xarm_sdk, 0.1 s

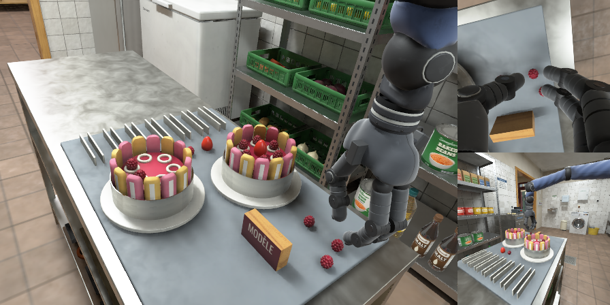R 786 -315 75, -2 -1 -100, -37 -93 1, 25, tips 0 -25 177, 15 23 178, -15 23 179. Base. Camera 370 -438 434, 59 59 -55, 74 -66 9
arm.set_servo_cartesian([786.2, -315.1, 75.4, 179.3, 0.7, -21.6])
arm.set_gripper_position(139)
arm.move_thumb(0.0, -24.9, 177.1)
arm.move_index(15.2, 22.6, 177.8)
arm.move_middle(-15.2, 22.6, 178.5)
base.move(0.0, 0.0, 0.0)

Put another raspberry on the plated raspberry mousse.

arm.set_servo_cartesian([786.6, -314.8, 70.2, 179.3, 0.7, -21.6])
arm.set_gripper_position(138)
arm.move_thumb(0.0, -24.8, 177.1)
arm.move_index(15.2, 22.3, 177.8)
arm.move_middle(-15.2, 22.0, 178.4)
